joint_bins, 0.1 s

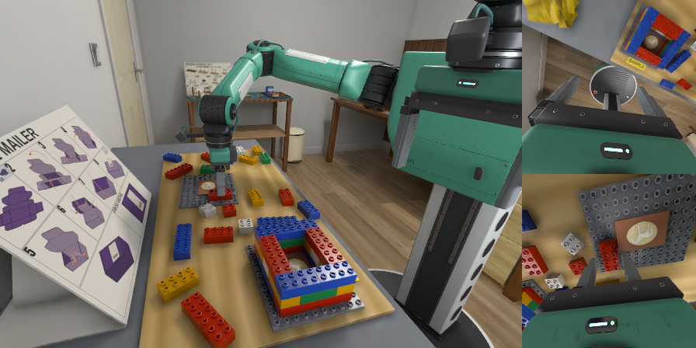R joints 110 56 -122 106 -84 72 -115, 563 -336 52, 0 0 -100, -33 -95 0, 46. L joints 108 40 -83 118 -69 100 -99, 454 133 260, 0 0 -100, 0 -100 0, 110. Torso joints 521. Base. Camera 799 264 389, -47 -77 -42, -86 51 3

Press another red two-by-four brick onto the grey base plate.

129 120 130 125 133 129 133 107 128 128 128 128 128 128 128 255 128 128 128 128
